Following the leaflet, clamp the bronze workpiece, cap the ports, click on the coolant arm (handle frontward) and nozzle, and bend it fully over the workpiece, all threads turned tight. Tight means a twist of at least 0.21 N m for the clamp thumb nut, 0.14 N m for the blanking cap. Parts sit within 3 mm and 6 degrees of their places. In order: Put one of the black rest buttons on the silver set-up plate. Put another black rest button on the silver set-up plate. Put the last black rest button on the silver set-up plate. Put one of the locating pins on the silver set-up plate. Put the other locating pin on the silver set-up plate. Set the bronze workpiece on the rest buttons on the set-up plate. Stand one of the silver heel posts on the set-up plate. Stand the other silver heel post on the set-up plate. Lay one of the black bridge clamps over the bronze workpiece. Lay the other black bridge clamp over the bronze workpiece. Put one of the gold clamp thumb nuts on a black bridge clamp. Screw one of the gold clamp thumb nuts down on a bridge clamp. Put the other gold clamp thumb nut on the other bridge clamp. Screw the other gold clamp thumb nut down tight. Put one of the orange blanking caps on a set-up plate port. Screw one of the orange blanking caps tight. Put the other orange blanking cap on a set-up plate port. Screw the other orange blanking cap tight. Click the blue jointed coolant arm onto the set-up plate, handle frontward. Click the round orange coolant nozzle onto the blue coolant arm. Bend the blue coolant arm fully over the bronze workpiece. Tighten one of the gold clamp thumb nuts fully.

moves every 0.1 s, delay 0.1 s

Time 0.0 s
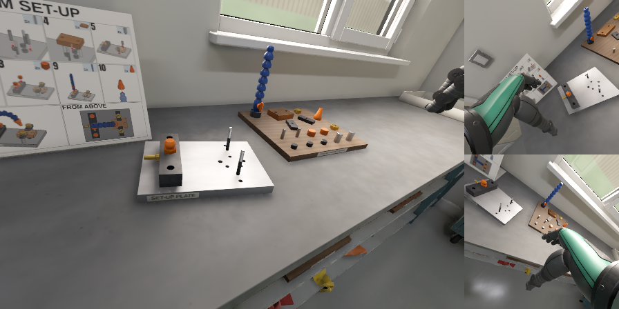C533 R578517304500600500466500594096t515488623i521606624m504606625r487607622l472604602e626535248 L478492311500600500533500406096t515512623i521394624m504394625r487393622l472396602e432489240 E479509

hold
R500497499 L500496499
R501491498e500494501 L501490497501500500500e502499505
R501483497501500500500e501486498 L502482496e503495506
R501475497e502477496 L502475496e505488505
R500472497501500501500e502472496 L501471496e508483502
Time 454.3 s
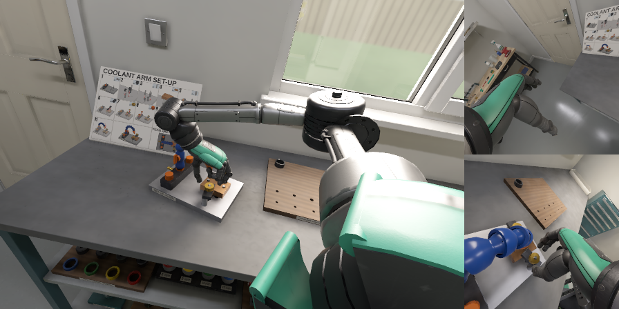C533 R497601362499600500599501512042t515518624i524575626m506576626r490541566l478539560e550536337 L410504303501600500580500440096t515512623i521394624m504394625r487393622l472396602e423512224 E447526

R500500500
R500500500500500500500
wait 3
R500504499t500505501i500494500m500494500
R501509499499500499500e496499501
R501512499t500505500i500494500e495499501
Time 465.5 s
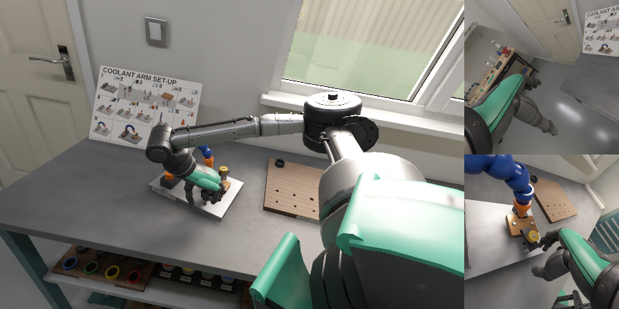C533 R494609350499600500593501536043t515518624i524576625m506576626r490540566l479539560e550537337 L411503303501600500580500440096t515512623i521394624m504394625r487393622l472396602e424511224 E447526

R497500501
R497500501i500498500
hold
hold
Ri500499500
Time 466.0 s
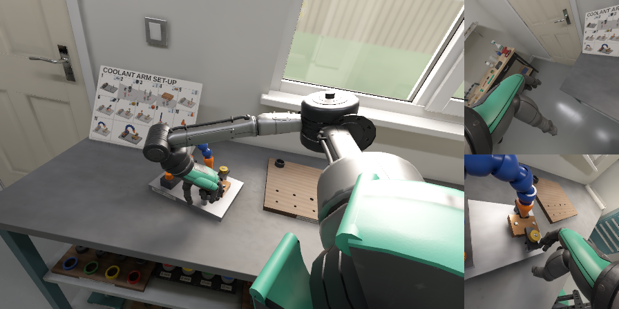C533 R493609351499600500593501536042t515518624i523574625m506576626r490540566l479539560e549536337 L411503303501600500580500440096t515512623i521394624m504394625r487393622l472396602e424511224 E447526

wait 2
R501500500
R502500499
R504500499i501500500
R504498498
R503491498i500501500
R502483499e503494499
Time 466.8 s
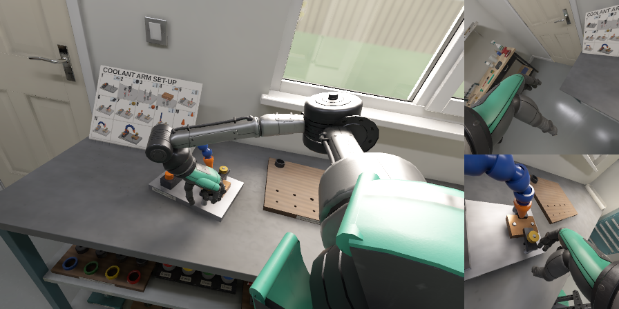C533 R494609350499600500593501536042t515518624i524574625m506576626r490540566l479539560e550537337 L411503303501600500580500440096t515512623i521394624m504394625r487393622l472396602e424511224 E447526

R501476501
R501474503500502500500
R502482512500508499500
R504496522500515499500
R504511525500516499500
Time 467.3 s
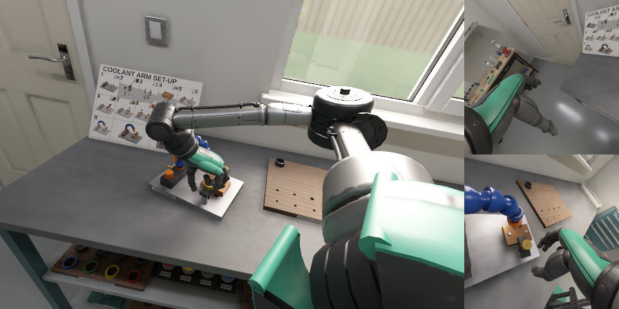C533 R496598353500600500595500530042t515518624i524575625m506576626r490540566l479539560e552534336 L411503303500600500580500439096t515512623i521394624m504394625r487393622l472396602e424511224 E447526

R504521522501514500500
R502524513501509500500
R501521505
R500513500
hold
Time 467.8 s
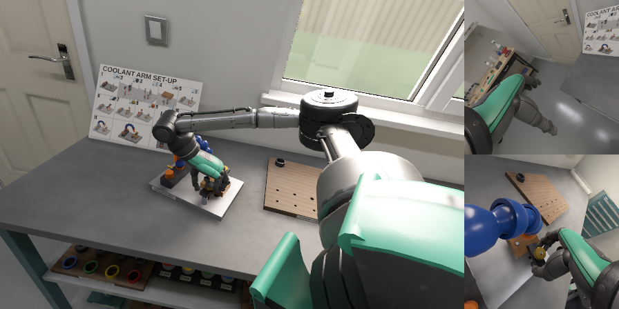C533 R497608361501600500599499513043t515518624i524576625m506576626r490540566l479539560e548536337 L411503303501600500580500440096t515512623i521394624m504394625r487393622l472396602e424511224 E447526

hold
hold
R500500500
Ri500498500
Ri500497500
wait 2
R501500499
R502500499499500500500i500497500
R503500499
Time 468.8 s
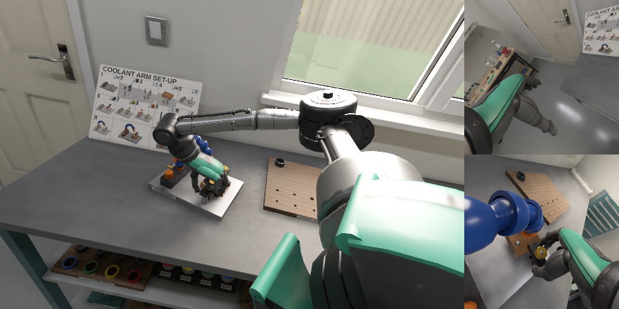C533 R497609361500600501599500513043t515518624i524576626m506576626r490540566l479539560e548536337 L411503303501600500580500439096t515512623i521394624m504394625r487393622l472396602e424511224 E447526

R503500499
hold
R502500499t500501500
hold
R501500499
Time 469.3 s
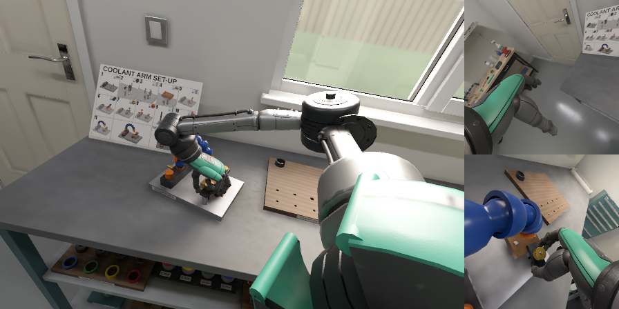C533 R498609360500600500599500513042t515517625i524573626m506576626r490540566l479539560e550537337 L411503303501600500580500439096t515512623i521394624m504394625r487393622l472396602e424511224 E447526

Ri500501500
Rt499503500
Rt499503499i500502499
hold
Rt499503499i500502500
R501500499
R502500499i500500501
